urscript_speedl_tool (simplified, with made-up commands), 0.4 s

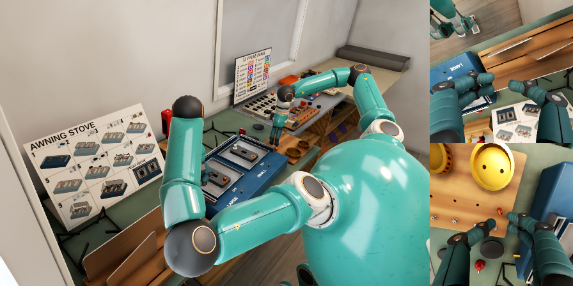R 313 684 1073, 0 100 0, -46 0 -89, 18, tips 0 -18 145, 12 17 147, -12 17 147. L -47 528 572, 0 100 0, -90 0 -43, 20, tips 0 19 129, 12 -18 131, -12 -18 131. Base. Camera 752, 3 55 83, 100 -5 0

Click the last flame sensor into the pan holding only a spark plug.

right: speedl(in_tool([0.003, -0.004, 0.032, 0.00, 0.00, -0.01]), a=5)
right: rq_move(218)
right: set_thumb([0.000, 0.000, 0.000])
right: set_index([0.000, 0.000, 0.000])
right: set_middle([0.000, 0.000, 0.000])
left: speedl(in_tool([0.000, 0.000, 0.000, 0.00, 0.00, 0.00]), a=5)
left: rq_move(214)
left: set_thumb([0.000, 0.000, 0.000])
left: set_index([0.000, 0.000, 0.000])
left: set_middle([0.000, 0.000, 0.000])
set_base([0.000, 0.000, 0.000])
